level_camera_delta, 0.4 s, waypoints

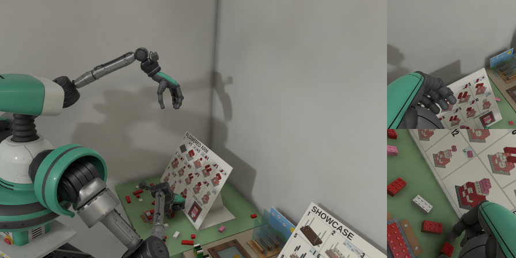R -67 863 1107, 0 100 3, 48 -3 88, 10, tips 15 29 125, 15 65 125, 6 43 74, -10 40 66, -21 39 59. L -79 378 1146, 5 94 -35, -91 -10 -40, 45, tips 15 -17 124, 21 -77 125, 4 -77 125, -13 -77 122, -28 -80 109. Base. Camera 878, 1 38 92, 100 -3 0

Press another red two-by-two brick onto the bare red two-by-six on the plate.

R500501501500501500493t500506500i500496500m500500500r500500500l500500500 L500500500500500500501t500500500i500500500m500500500l500500500 B500500500
